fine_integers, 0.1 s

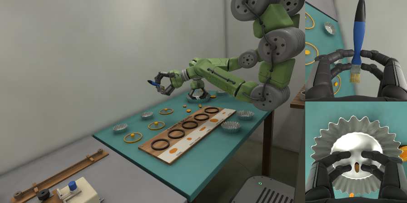R 545 -91 2, 5 -3 -100, -67 -74 -1, 21, tips 18 -18 131, 18 19 130, -18 18 130, -18 -19 130. L 523 295 206, 83 49 -28, 44 -26 86, 10, tips 18 15 130, 18 -11 130, -18 -18 130, -18 19 130. Base. Camera -169 890 413, 75 -59 -30, -65 -74 -15
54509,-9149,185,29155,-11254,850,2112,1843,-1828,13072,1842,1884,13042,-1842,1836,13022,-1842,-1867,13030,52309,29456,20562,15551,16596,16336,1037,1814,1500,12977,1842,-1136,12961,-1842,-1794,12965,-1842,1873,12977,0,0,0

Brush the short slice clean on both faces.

54478,-9137,129,29163,-11246,863,1948,1843,-1626,13076,1842,1639,13038,-1842,1635,13039,-1842,-1616,13041,52314,29481,20543,15549,16598,16332,0,1837,1017,12723,1542,-136,12361,-2242,-995,12576,-2242,873,12577,-3,16,-1
